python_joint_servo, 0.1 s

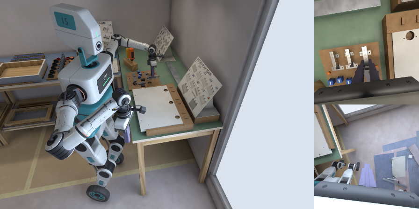R joints 97 68 -68 112 104 -115 47, 379 -340 279, 0 0 -100, 0 -100 0, 0. L joints 79 101 -90 99 -90 79 22, 308 579 75, 0 0 -100, 40 -92 0, 16. Torso joints 377. Base. Camera 636 -933 1028, -14 76 -64, 98 19 1
right.servo_j([1.688, 1.193, -1.186, 1.950, 1.806, -2.009, 0.817])
right.gripper.move(0.000)
left.servo_j([1.380, 1.756, -1.573, 1.726, -1.567, 1.374, 0.378])
left.gripper.move(0.016)
torso.move(0.377)
base.move(0.000, 0.000, 0.000)

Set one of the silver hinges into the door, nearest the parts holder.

right.servo_j([1.687, 1.193, -1.186, 1.949, 1.806, -2.009, 0.816])
left.servo_j([1.404, 1.672, -1.487, 1.725, -1.567, 1.488, 0.462])
left.gripper.move(0.000)
